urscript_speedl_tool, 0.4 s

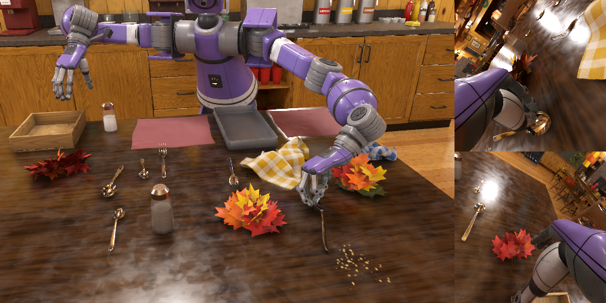R -456 308 1055, 0 100 0, -26 0 -97, 96, tips 15 -12 123, 21 106 124, 4 106 125, -13 107 122. L 209 482 717, -8 96 -27, 96 15 24, 0, tips 14 -45 122, 23 -55 125, 6 -60 124, -10 -41 59. Base. Camera 1258, 0 44 90, 100 0 0

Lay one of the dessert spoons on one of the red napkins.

speedl(in_tool([0.000, 0.000, 0.000, 0.00, 0.00, 0.00]), a=5) # right
rq_move(0) # right
set_thumb([0.000, 0.000, 0.000]) # right
set_index([0.000, 0.000, 0.000]) # right
set_middle([0.000, 0.000, 0.000]) # right
set_ring([0.000, 0.000, 0.000]) # right
speedl(in_tool([-0.007, -0.004, -0.030, 0.00, 0.00, 0.00]), a=5) # left
rq_move(255) # left
set_thumb([0.000, 0.005, 0.003]) # left
set_index([0.000, -0.004, 0.000]) # left
set_middle([0.000, -0.004, 0.004]) # left
set_ring([0.000, -0.002, -0.004]) # left
set_base([0.000, 0.000, 0.000])
